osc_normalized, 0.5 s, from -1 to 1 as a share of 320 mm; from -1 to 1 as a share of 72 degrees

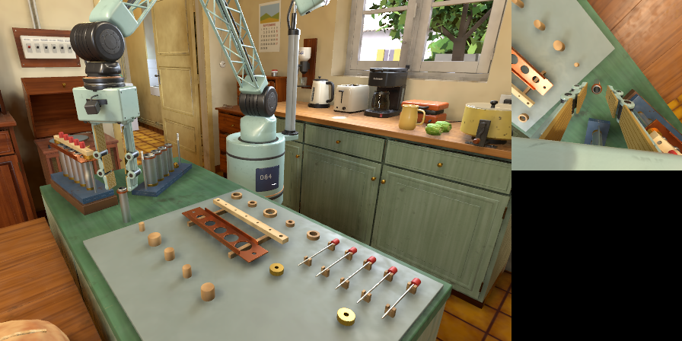R 483 -632 125, 0 0 -100, -57 -82 0, 50. Base. Camera 1318 -637 426, -85 41 -34, 44 90 0

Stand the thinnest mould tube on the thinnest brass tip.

[0.001, 0.000, -0.054, 0.000, 0.000, 0.000, 0.43, 0.000, 0.000, 0.000]
